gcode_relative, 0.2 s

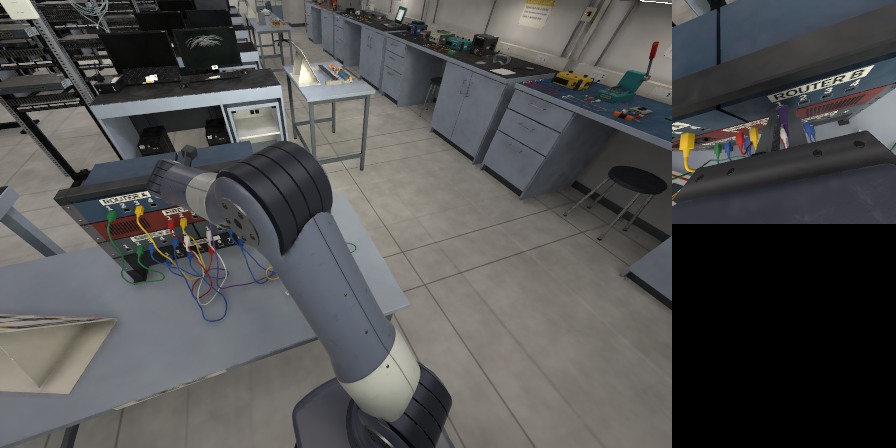R 666 278 302, 71 -1 -70, -1 -100 0, 14. Base. Head -20 45. Camera 18 127 753, 66 -24 -71, -34 -94 0

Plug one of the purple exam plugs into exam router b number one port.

G91 G1 X0.0 Y0.0 Z0.0 A0.0 B0.0 C0.0 S28.2
